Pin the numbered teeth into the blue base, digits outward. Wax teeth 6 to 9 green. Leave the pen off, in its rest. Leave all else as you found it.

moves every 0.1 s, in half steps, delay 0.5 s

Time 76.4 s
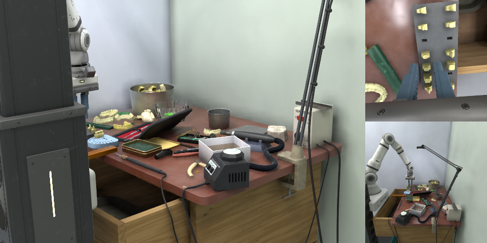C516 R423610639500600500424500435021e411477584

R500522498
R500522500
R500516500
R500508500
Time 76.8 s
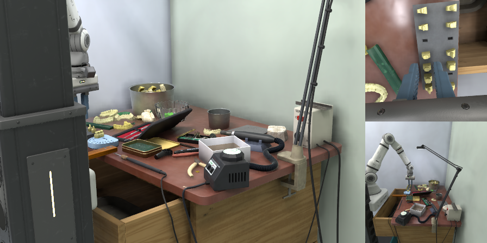C516 R423610638500600500424500435021e412478584

hold
R500500500
R500500500500500500479
hold
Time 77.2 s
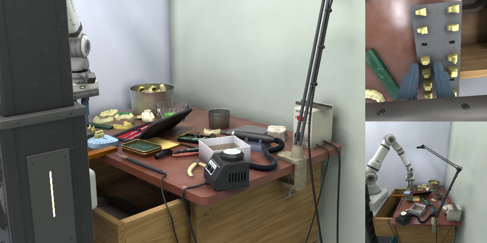C516 R423615638500600500424500435021e412479587

R500500500
hold
hold
hold
hold
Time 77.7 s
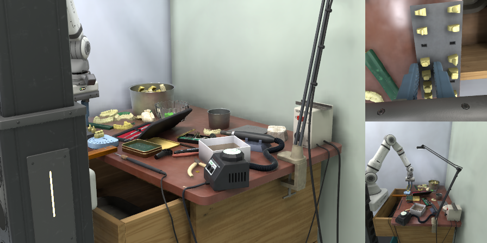C516 R423615638500600500424500435017e412480587

hold
R500484500
R500466498500502500500
R504448488500512500500
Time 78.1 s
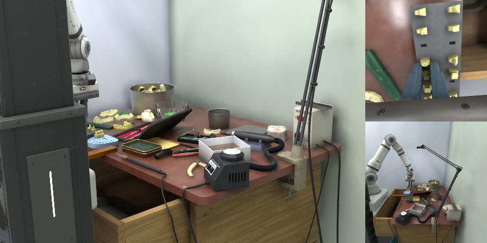C516 R423615638500600500424500435012e412480587

R510444476500526500500
R517462458500546500500
R521484442500564500500
R525498434500574500500
R525500432498574500500
R527500432498574500500
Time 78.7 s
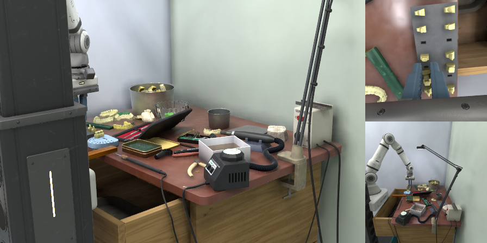C516 R423609637500600500422500437012e411477583

R525502434498574500500
R523504438500572500500
R521506444500564500500
R517512456500540500500
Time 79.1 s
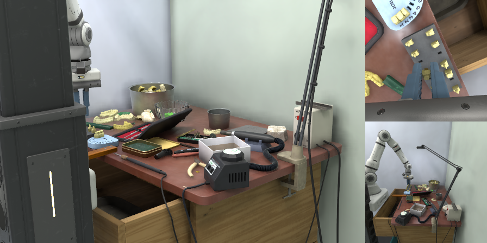C516 R427604627500600500404500473012e412472573

R513518468500516500500
R506514484
R502506494
hold
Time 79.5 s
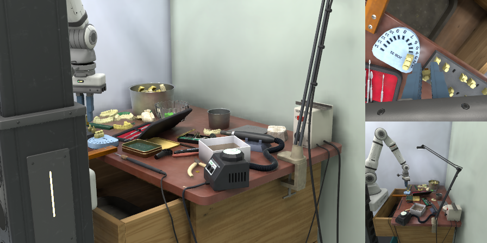C516 R432605613500600500403500525012e413469565

hold
R504510506
R506520510
R508524514
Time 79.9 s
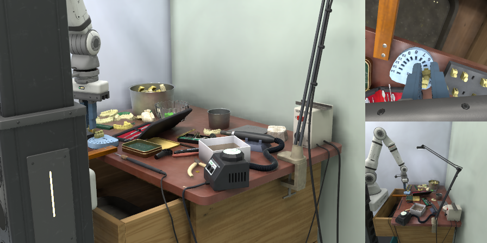C516 R435608606499600500409499542012e415469564

R506520514
R504516510
R502512506
R502508502
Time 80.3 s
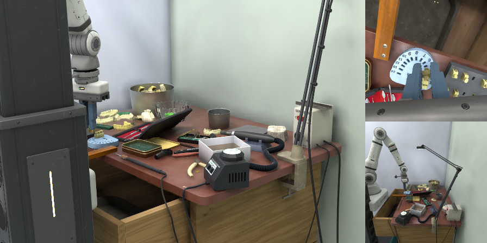C516 R435608606500600500409500542012e416469565

R502504500
R502504502
R502504500
R500506500
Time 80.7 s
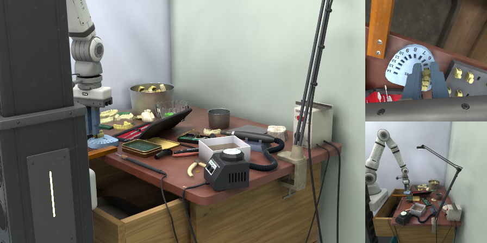C516 R437613609500600500409499542012e419472571

R500508500
R498510500
R500508500
hold
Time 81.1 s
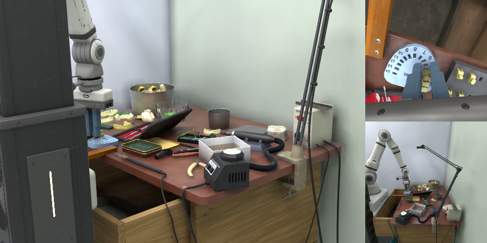C516 R437614609499600500409499542012e419473572

hold
R500502500498502500510
R500502500498502500506
hold
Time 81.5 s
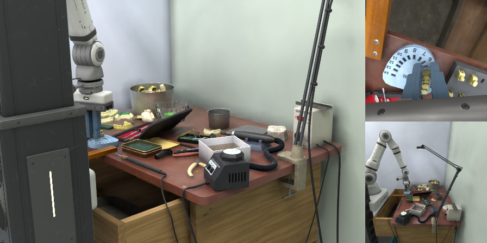C516 R437616610500600500409500542012e420473573

R500502500
hold
R500490500
R500476500
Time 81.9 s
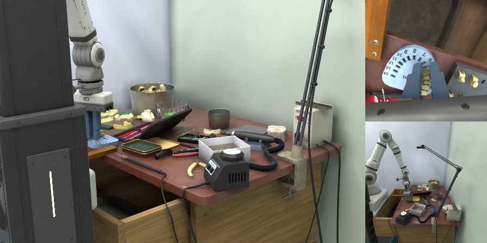C516 R437616610500600500409500542012e420474574

R498462500500490498500
R494456504500476500503
R490466508500458500500
R488482512500442500500
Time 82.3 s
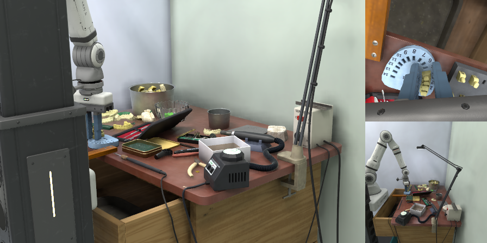C516 R437616610500600500409500542018e420473573

R486496514500432500500
R486500514500428500500
R486500512500428500500
R486500512500428500500
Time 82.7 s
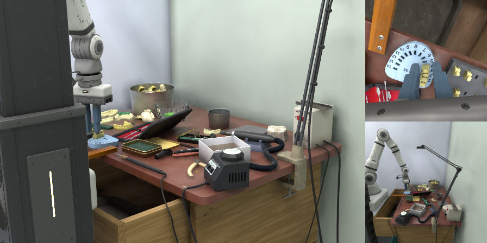C516 R436610610500600500407500536018e417471568

R486500514500430500500
R486502512500434500500
R486506510500450500500
R486512510500472500500
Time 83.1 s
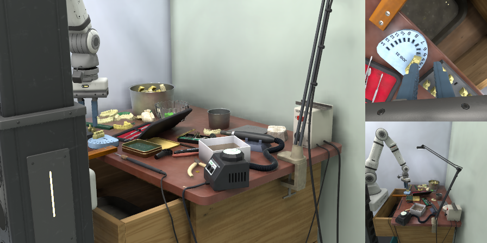C516 R433608613500600500401500485021e415470568

R490512510
hold
R500500500502500502500
hold
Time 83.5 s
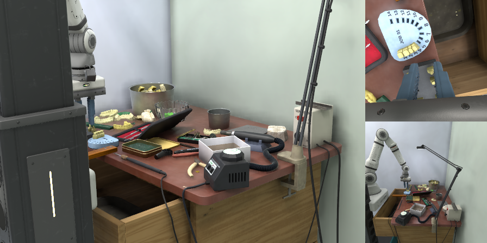C516 R431608615500600500419500441021e414471569

R500500500500500500500
hold
hold
hold
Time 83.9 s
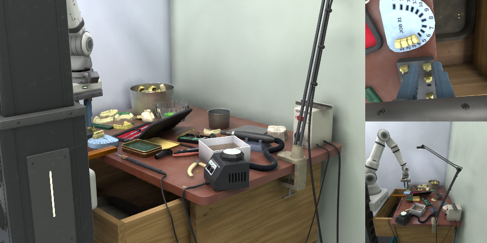C516 R429610617501600499424500435021e413472571

R500508498
R500518498
R500524500
R500522500
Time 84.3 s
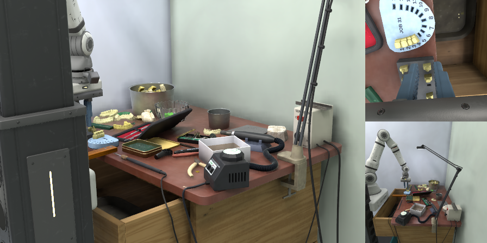C516 R429610617500600500424500435021e414471571

R498518500
R500512500
R500506500
hold
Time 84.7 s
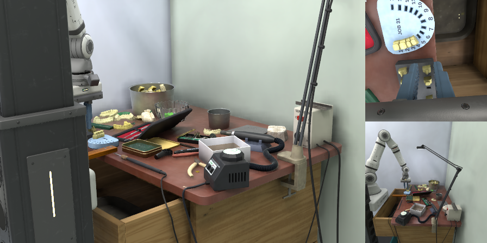C516 R429613616500600500424500435021e414473574

hold
R500500500500500500479
hold
hold
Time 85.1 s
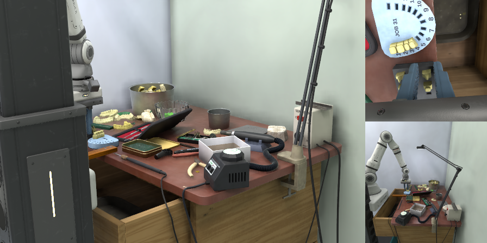C516 R429615616500600500424500435021e415474577

hold
hold
hold
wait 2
R500482500
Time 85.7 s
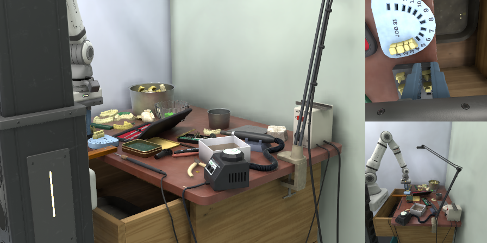C516 R429615616500600500424500435012e415474577

R500464500500502500500
R502448494500514500500
R506446488500530500500
R512462480500550500500
R516484474500568500500
R516500472500576500500
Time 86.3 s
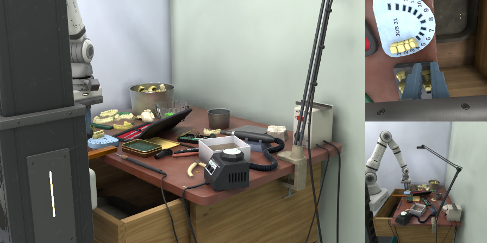C516 R429613617500600500424500435012e415474576

R516500472500578500500
R516500472500576500500
R516504474498568500500
R514514476498544500500
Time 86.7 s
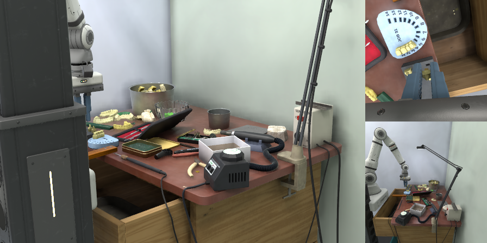C516 R430604613500600500410500457012e412469565

R512520478500520500500
R508516486
hold
hold
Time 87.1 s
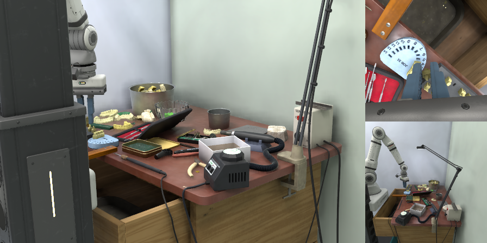C516 R434605608500600500400500510012e413468562

hold
R502510506500498500500
R502520512500496500500
R504524516
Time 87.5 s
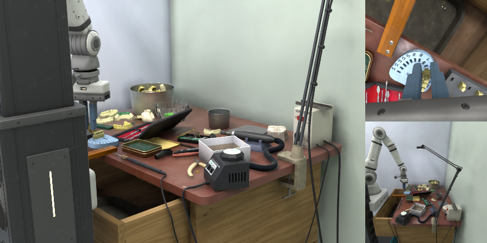C516 R436608604500600500403500524012e415469563

R504522514
R502516510
R500512506
R500506502
R502506500
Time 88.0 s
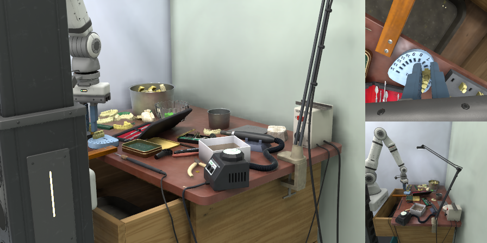C516 R436610606500600500402500522012e417470567

R502504500
R502504502
R500506500
R500508500
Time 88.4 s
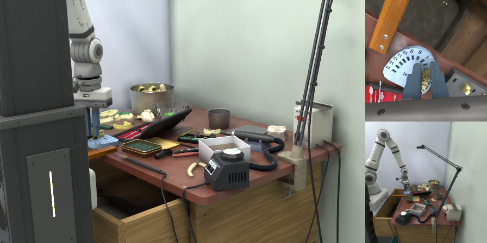C516 R436613608500600500402500522012e418472570

R498510498
R500508500
R500506500
R500502500
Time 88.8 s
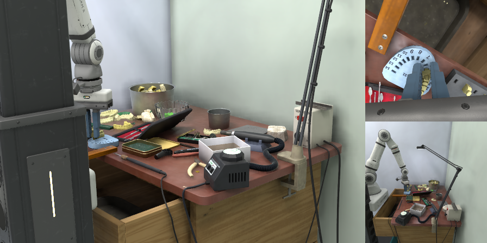C516 R437614608500600500402500522012e419472571

hold
hold
R500502500500500500510
R500502500500500500506
